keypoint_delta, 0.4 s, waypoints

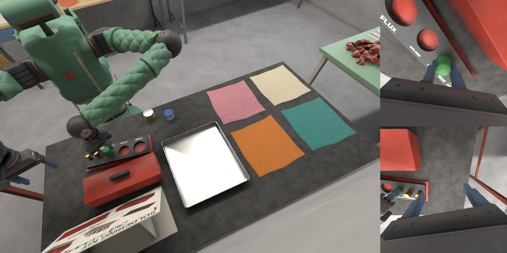R -615 622 211, 0 100 0, -82 0 -57, 93. L -443 733 351, 0 100 0, -58 0 -81, 33. Base. Camera 805, -6 84 53, 100 8 0

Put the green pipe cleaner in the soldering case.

R500500500 L500513500502501504497501497
